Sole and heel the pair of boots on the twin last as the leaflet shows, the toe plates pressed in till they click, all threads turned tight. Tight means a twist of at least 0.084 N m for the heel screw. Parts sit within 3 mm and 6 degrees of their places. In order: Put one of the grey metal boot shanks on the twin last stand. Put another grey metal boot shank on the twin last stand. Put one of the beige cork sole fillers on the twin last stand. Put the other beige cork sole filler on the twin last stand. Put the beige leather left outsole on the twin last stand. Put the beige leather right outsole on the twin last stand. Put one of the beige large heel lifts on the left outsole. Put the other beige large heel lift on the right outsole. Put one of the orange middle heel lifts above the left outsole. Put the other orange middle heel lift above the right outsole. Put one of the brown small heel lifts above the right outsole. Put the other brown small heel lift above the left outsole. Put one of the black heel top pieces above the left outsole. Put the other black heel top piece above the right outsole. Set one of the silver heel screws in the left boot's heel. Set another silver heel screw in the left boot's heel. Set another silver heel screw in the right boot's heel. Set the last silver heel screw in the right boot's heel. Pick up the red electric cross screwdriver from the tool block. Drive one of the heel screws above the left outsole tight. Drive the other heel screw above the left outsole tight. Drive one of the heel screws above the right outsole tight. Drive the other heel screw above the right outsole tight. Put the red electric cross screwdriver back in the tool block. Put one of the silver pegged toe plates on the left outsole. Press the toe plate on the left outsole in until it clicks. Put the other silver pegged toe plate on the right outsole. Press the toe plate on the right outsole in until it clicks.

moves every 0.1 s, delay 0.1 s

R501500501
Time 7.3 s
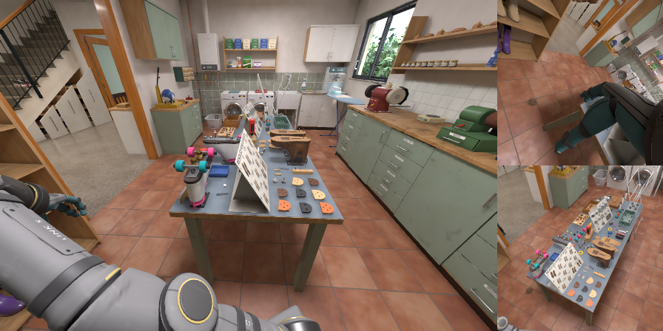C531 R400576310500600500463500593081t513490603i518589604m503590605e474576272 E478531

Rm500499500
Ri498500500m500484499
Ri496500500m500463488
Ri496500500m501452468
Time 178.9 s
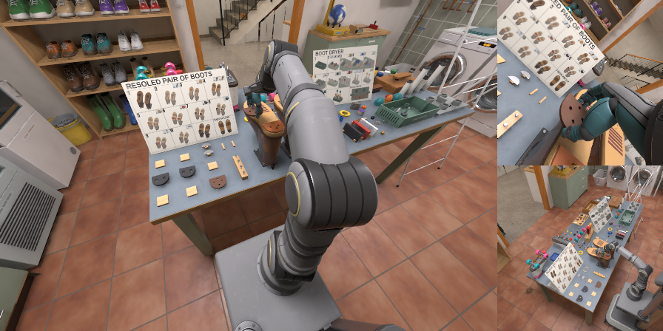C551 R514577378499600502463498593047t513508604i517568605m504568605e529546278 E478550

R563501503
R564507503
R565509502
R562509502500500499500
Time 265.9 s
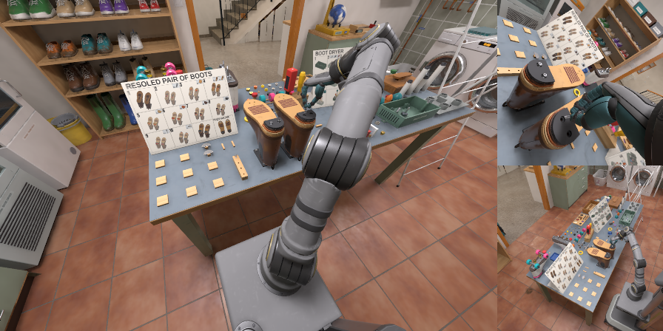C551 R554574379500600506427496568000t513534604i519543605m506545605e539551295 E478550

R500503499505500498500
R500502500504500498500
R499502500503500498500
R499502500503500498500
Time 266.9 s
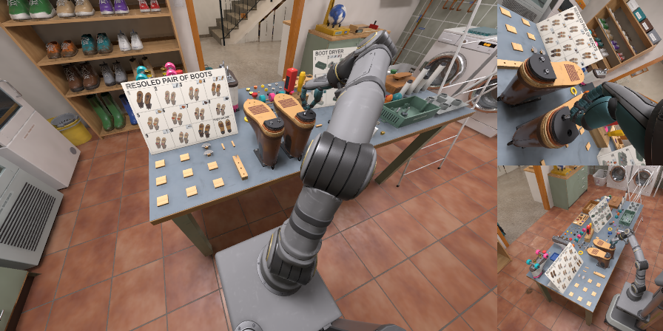C551 R554576379503599513427493568000t513534604i519543605m506545605e537549291 E478550

R500502501
R500503500
R500504500
R500504500
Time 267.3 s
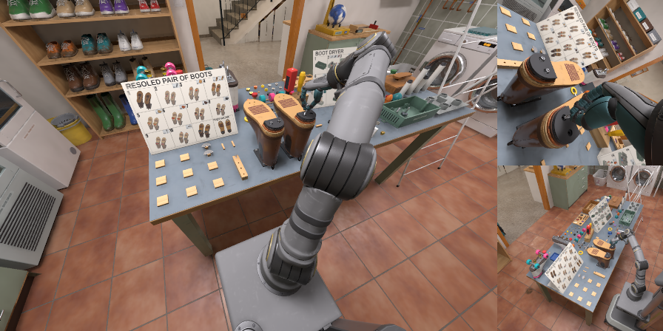C551 R554577379503599513427493568000t513534604i519543605m506545605e537549290 E478550

R500504500
R500503500
R500502501
R500501501
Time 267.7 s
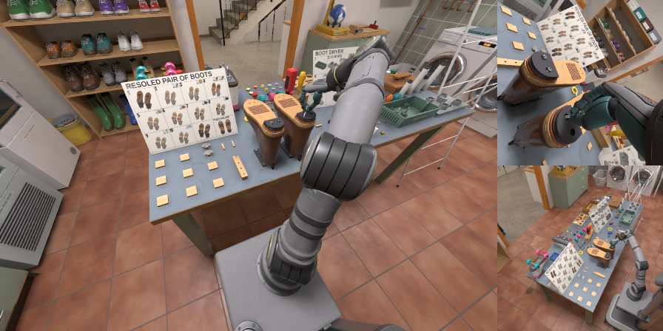C551 R554578379503599513427493568000t513534604i519543605m506545605e537549290 E478550

R500502501
R500503500
R500504500
R500504500
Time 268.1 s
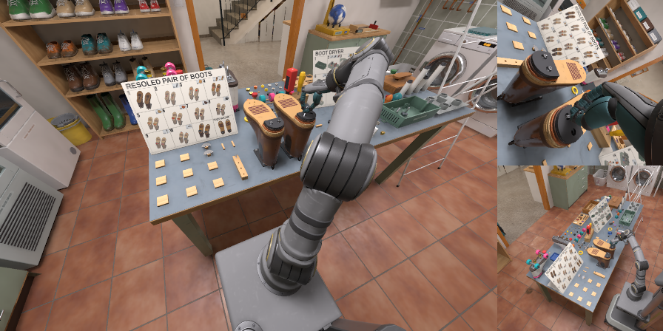C551 R554579379503599513427493568000t513534604i519543605m506545605e537549290 E478550

R500504501
R500504501
hold
hold
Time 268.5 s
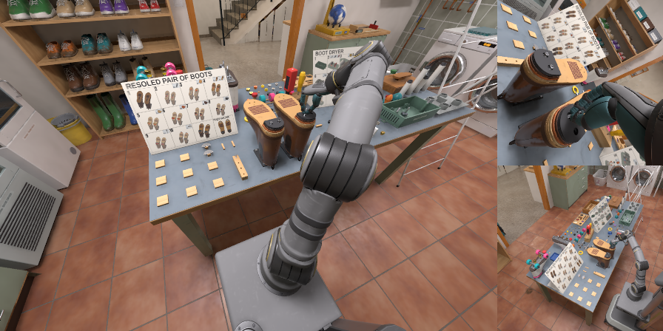C551 R554580379503599513427493568000t513534604i519543605m506545605e537549290 E478550

hold
R500501500
Rt500498500i501503501m500502500
Rt500493501i501509501m500507500
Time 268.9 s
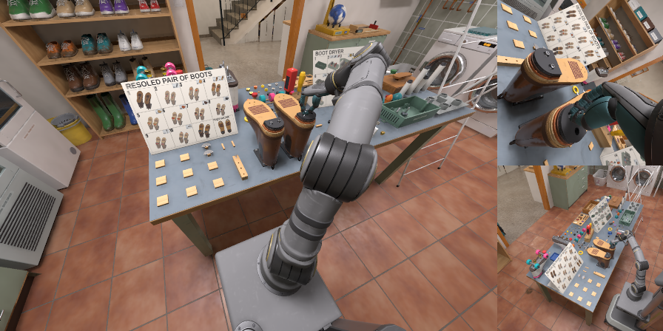C551 R554581379503599513427493568000t513533604i519543605m506545605e537549290 E478550

Rt500490501i501512501m500510500
Ri500510500m500509500
hold
hold
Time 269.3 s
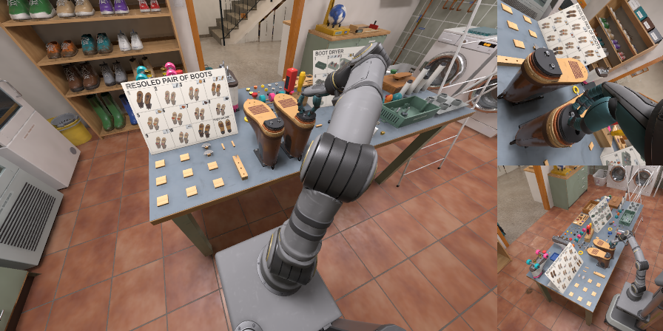C551 R554581379503599513427493568018t513524604i520554605m506555605e537549290 E478550

R499499501
Rt500499500
R500497501
R500488500
R500478500
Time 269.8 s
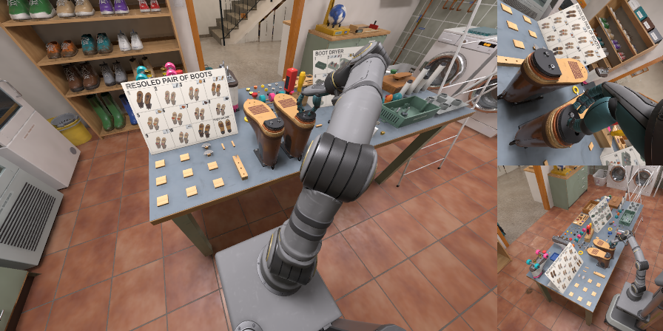C551 R554580379503599513427493568019t513523604i520555605m506555605e537549290 E478550

R500473500
R500476501
R500485501
hold
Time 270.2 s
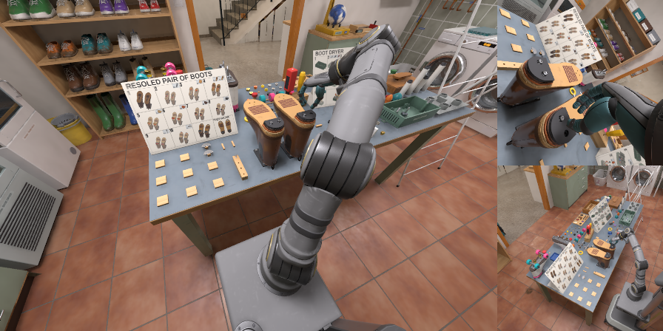C551 R554571379503599513427493568020t513523604i520555605m506555605e538550292 E478550

hold
hold
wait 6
R489502511500505501500
R476505522500510501500
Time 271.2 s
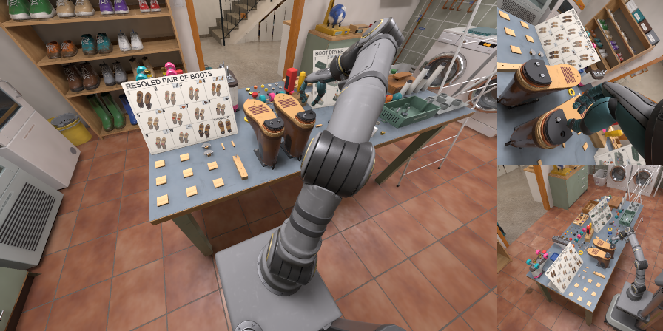C551 R554571379503599513428493569020t513523604i520555605m506555605e538550292 E478550

R460509531499516502500
R451512532498520502500
R445513527498522503500
R443513519499523503500
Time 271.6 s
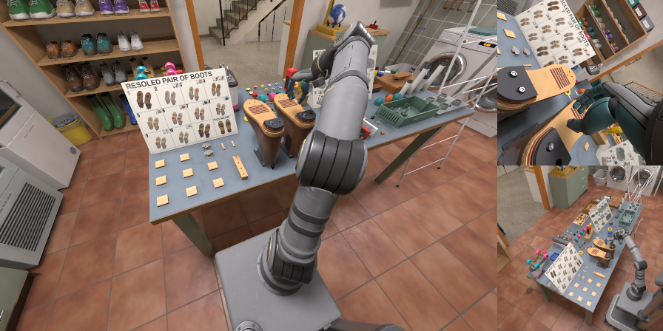C551 R540574389503599511442493581020t513523604i520555605m506555605e533549292 E478550

R442513507499524503500
R442513496499524503500
R443513486499523502500
R447513479499521502500
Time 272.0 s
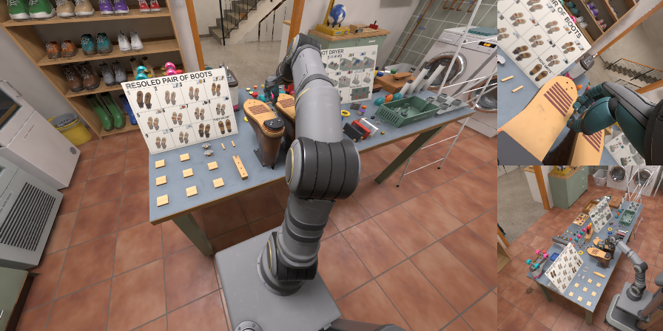C551 R519579391503600508468493595020t513523604i520555605m506556605e529547285 E478550

R456514478499517502500
R467517480499513502500
R476529482499510502500
R479542483499509502500
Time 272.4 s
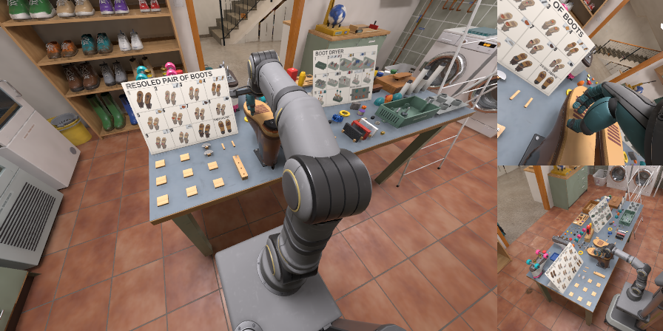C551 R504585383502600507488494599020t513523604i520555605m506556605e528546278 E478550

R480554482499508501500
R480559482499508501500
R481560481499507501500
R482557482499507501500
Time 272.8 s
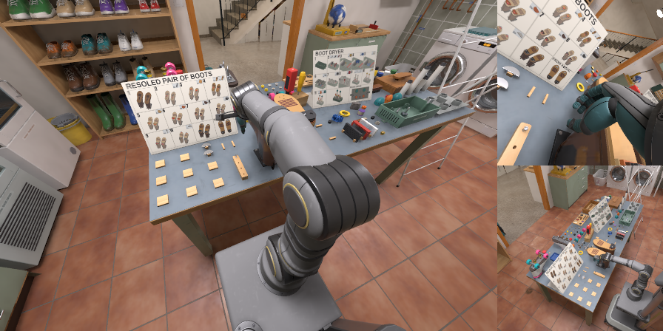C551 R497604376501600506498494600020t513523604i520555605m506556605e528546276 E478550

R485546484499506501500
R489534488
R494518493
R498508498
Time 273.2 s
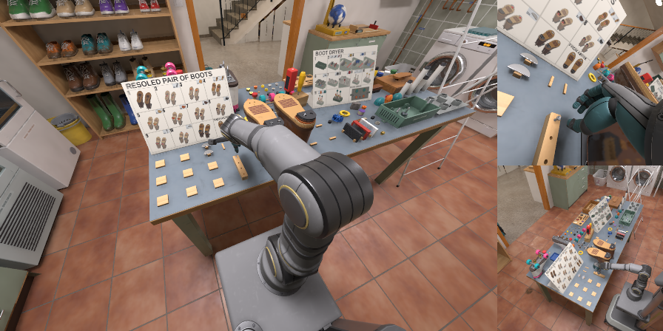C551 R492619371501600505504495600020t513523604i520555605m506556605e527546277 E478550

hold
R501500501
R501499501500501500500
hold
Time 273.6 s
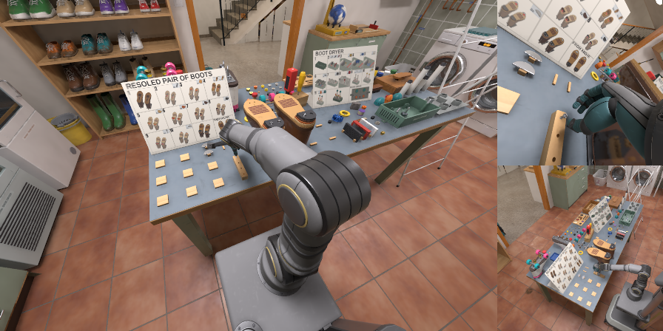C551 R491620371501600505505495600020t513523604i520555605m506556605e527546277 E478550

hold
R500500500
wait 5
R498509503499500501500
R496518504
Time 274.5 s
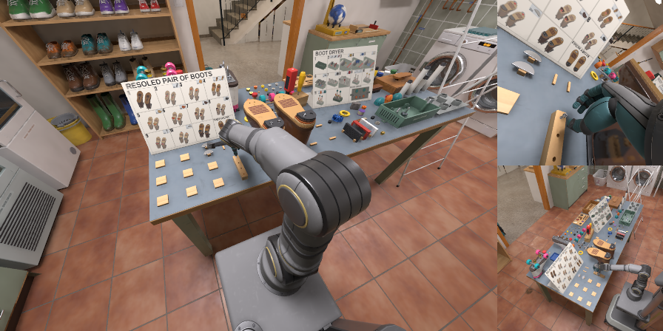C551 R491621371500600505505495600020t513523604i520555605m506556605e527546278 E478550

R496522504
R498518502
R500511501
hold
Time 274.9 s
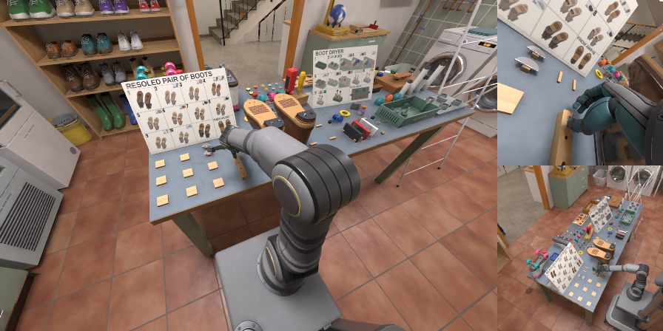C551 R490627371500600504505496600020t513523604i520555605m506556605e525547282 E478550

hold
hold
Rt500503500i500498500m500498500
Rt500505500i500495500m500496500
Rt500505500m500496500
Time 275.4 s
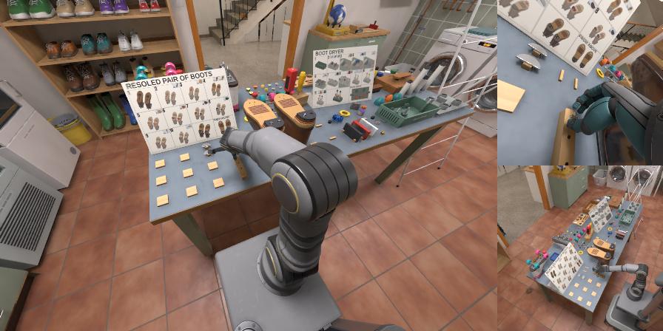C551 R490628372500600504505496600016t513525604i520553605m506554605e525547282 E478550

Rt500505500i500495500m500496500
Rt500504500i500495500m500496500
Rt500504500i500495500m500496500
Rt500504500i500495500m500495500
